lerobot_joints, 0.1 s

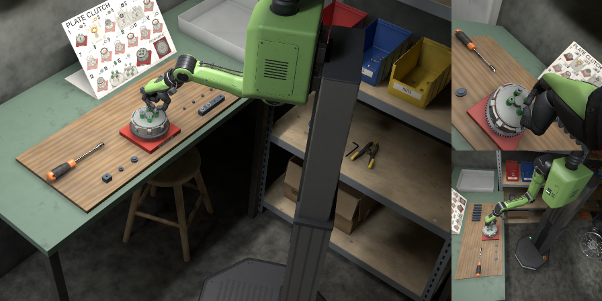R joints -5 11 106 -65 18, 458 -233 969, 0 0 -100, 97 -23 0, 0, tips 17 35 107, 19 56 108, 6 43 71, -10 41 63. Torso joints 931. Base. Camera -66 1304 2317, 13 -71 -69, -98 -21 4
{"j1.pos": -5.2, "j2.pos": 10.8, "j3.pos": 106.4, "j4.pos": -65.4, "j5.pos": 18.0, "grip.pos": 0, "thumb_x.pos": 17.1, "thumb_y.pos": 34.8, "thumb_z.pos": 106.6, "index_x.pos": 18.5, "index_y.pos": 55.7, "index_z.pos": 108.5, "middle_x.pos": 6.5, "middle_y.pos": 43.4, "middle_z.pos": 70.9, "ring_x.pos": -10.3, "ring_y.pos": 41.1, "ring_z.pos": 63.0, "t1.pos": 930.7, "forward.pos": 0.0, "left.pos": 0.0, "turn_left.pos": 0.0}

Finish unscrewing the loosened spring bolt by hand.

{"j1.pos": -5.2, "j2.pos": 10.8, "j3.pos": 106.2, "j4.pos": -65.3, "j5.pos": 18.0, "grip.pos": 0, "thumb_x.pos": 16.0, "thumb_y.pos": 41.8, "thumb_z.pos": 102.6, "index_x.pos": 20.5, "index_y.pos": 48.7, "index_z.pos": 104.3, "middle_x.pos": 6.5, "middle_y.pos": 43.4, "middle_z.pos": 71.0, "ring_x.pos": -10.2, "ring_y.pos": 41.1, "ring_z.pos": 63.1, "t1.pos": 930.6, "forward.pos": 0.0, "left.pos": 0.0, "turn_left.pos": 0.0}
